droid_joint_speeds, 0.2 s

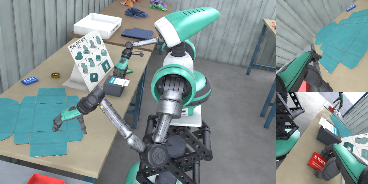R joints 81 93 -89 107 125 -59 -81, 389 -357 815, 1 1 -100, 20 98 1, 46, tips 15 12 124, 21 73 125, 4 73 125, -13 73 122, -28 90 109. L joints 10 45 25 125 50 -94 9, 450 392 929, 0 0 -100, -100 0 0, 96, tips 15 12 123, 21 -106 124, 4 -106 125, -13 -107 122, -28 -104 102. Torso joints 204. Base. Camera 100 1282 1683, 9 -86 -50, -98 -17 12

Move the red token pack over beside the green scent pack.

[-0.01, -0.03, -0.01, -0.05, 0.05, -0.02, -0.03, 0.49, 0.000, -0.010, 0.000, 0.000, 0.017, 0.000, 0.000, 0.017, -0.001, -0.001, 0.019, 0.004, 0.000, 0.009, -0.005, 0.01, 0.00, -0.01, 0.00, 0.00, 0.00, 0.01, 0.00, 0.000, 0.000, 0.000, 0.000, 0.000, 0.000, 0.000, 0.000, 0.000, 0.000, 0.000, 0.000, 0.000, 0.000, 0.000, 0.000, 0.000, 0.000, 0.00]
